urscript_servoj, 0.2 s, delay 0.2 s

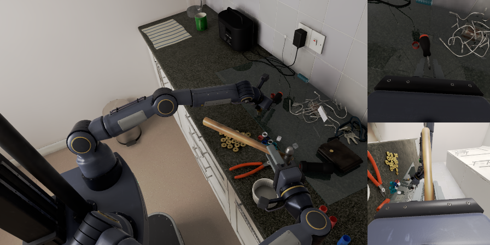R joints 49 66 69 64 13 70 -4, 611 -198 209, 18 98 0, 0 0 100, 24. L joints -9 84 -3 18 140 -42 33, 851 134 24, 68 13 -72, 19 -98 0, 20. Torso joints 526. Camera 307 -559 844, 13 68 -72, 92 -35 -17
servoj([0.8588, 1.1442, 1.1993, 1.1087, 0.2243, 1.2279, -0.0649]) # right
rq_move(200) # right
servoj([-0.1519, 1.4586, -0.0462, 0.3092, 2.4416, -0.7389, 0.5843]) # left
rq_move(209) # left
set_torso([0.526])

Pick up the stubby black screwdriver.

servoj([0.8585, 1.1446, 1.2003, 1.1083, 0.2257, 1.2279, -0.0656]) # right
rq_move(255) # right
servoj([-0.1492, 1.4585, -0.0497, 0.3263, 2.4353, -0.7235, 0.5967]) # left
